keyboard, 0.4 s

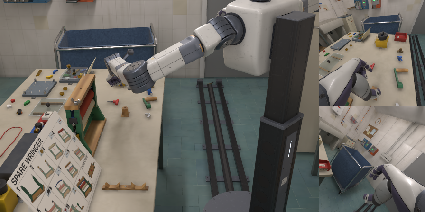R 363 548 2167, -30 87 39, -53 -50 69, 52, tips 15 13 124, 24 80 125, 7 80 125, -10 40 66, -22 39 59. L -184 727 1665, 40 89 24, 61 -6 -79, 38, tips 15 -10 124, 15 -83 126, 7 -44 74, -10 -40 66, -21 -39 60. Base. Camera 882, -1 45 89, 100 2 0

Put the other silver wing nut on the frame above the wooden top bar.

L> d54 f62 s49 i8 e9 l9
